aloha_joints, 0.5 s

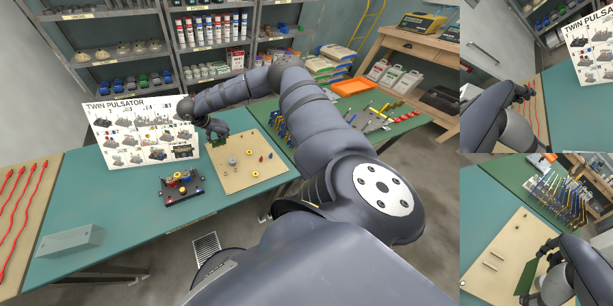R joints 96 39 -117 92 -100 101 -21, 522 -315 110, 1 -1 -100, -27 -96 0, 44, tips 15 7 124, 15 87 125, 6 45 63, -10 43 56, -22 41 51. L joints 78 50 -47 104 62 -98 41, 574 265 348, 0 0 -100, -100 0 0, 96, tips 15 12 123, 21 -106 124, 4 -106 125, -13 -107 122, -28 -104 102. Torso joints 711. Base. Head -39 51. Camera 110 -48 608, 49 -39 -78, -63 -78 0
[1.357, 0.865, -0.823, 1.813, 1.074, -1.710, 0.708, 1.00, 0.015, 0.012, 0.123, 0.021, -0.106, 0.124, 0.004, -0.106, 0.125, -0.013, -0.107, 0.122, -0.028, -0.104, 0.102, 1.680, 0.682, -2.037, 1.605, -1.751, 1.769, -0.373, 0.46, 0.015, 0.007, 0.124, 0.015, 0.087, 0.125, 0.006, 0.045, 0.063, -0.010, 0.043, 0.056, -0.022, 0.041, 0.051, 0.711, 0.000, 0.000, 0.000, -0.678, 0.890]

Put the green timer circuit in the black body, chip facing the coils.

[1.355, 0.866, -0.823, 1.814, 1.073, -1.708, 0.708, 1.00, 0.015, 0.012, 0.123, 0.021, -0.106, 0.124, 0.004, -0.106, 0.125, -0.013, -0.107, 0.122, -0.028, -0.104, 0.102, 1.701, 0.402, -2.024, 1.561, -1.569, 1.802, -0.169, 0.30, 0.015, 0.017, 0.124, 0.015, 0.078, 0.125, 0.006, 0.045, 0.062, -0.010, 0.043, 0.056, -0.021, 0.041, 0.051, 0.711, 0.000, 0.000, 0.000, -0.675, 0.889]
